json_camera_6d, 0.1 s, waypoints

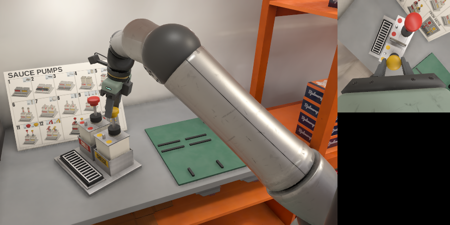R -180 -7 924, -25 81 53, 28 -46 84, 40. Camera 1458, -1 -88 -48
{"arm": {"position": [-0.180, -0.007, 0.924], "rotation": [-0.928, -0.355, 0.116, 0.282, -0.462, 0.841], "gripper": 0.040}}

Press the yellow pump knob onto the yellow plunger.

{"arm": {"position": [-0.179, -0.007, 0.925], "rotation": [-0.929, -0.352, 0.117, 0.282, -0.465, 0.839], "gripper": 0.052}}
